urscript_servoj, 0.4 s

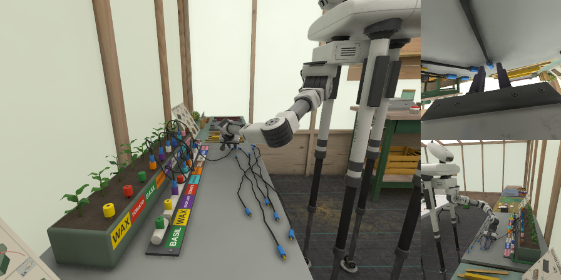R joints -55 69 106 115 -99 -53 -127, 605 -210 23, -18 -69 -70, 97 -25 -1, 25. Torso joints 684. Base. Camera 630 975 413, 9 -96 -28, -100 -8 -2
servoj([-0.9530, 1.2048, 1.8522, 2.0010, -1.7347, -0.9267, -2.2107])
rq_move(196)
set_torso([0.684])
set_base([0.000, 0.000, 0.0000])

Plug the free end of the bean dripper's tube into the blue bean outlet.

servoj([-0.9497, 1.1935, 1.8649, 1.9856, -1.7221, -0.9210, -2.1999])
